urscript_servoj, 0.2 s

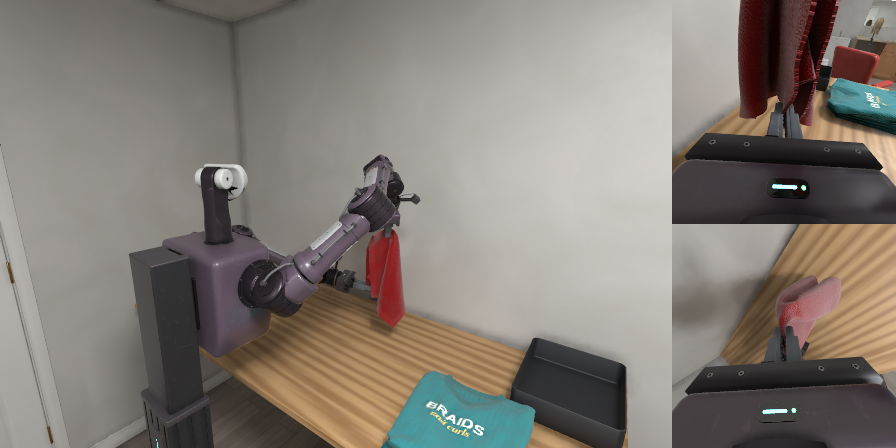R joints 139 30 -120 72 -72 40 -2, 617 -176 444, 33 27 -90, -58 -69 -42, 5. L joints 85 30 -111 90 14 5 -97, 601 -115 218, 40 -90 -17, -91 -41 -2, 3. Torso joints 717. Base. Camera -413 -844 779, 73 64 -24, 66 -75 0
servoj([2.4320, 0.5265, -2.0957, 1.2634, -1.2531, 0.7006, -0.0385]) # right
rq_move(243) # right
servoj([1.4789, 0.5214, -1.9430, 1.5747, 0.2442, 0.0824, -1.6889]) # left
rq_move(249) # left
set_torso([0.717])
set_base([0.000, 0.000, 0.0000])

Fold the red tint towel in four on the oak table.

servoj([2.4397, 0.5157, -2.1207, 1.2579, -1.2610, 0.7121, -0.0916]) # right
rq_move(246) # right
servoj([1.5773, 0.5480, -1.9880, 1.6474, 0.1616, 0.0266, -1.6861]) # left
rq_move(255) # left
set_torso([0.716])
set_base([0.000, 0.000, -0.0001])
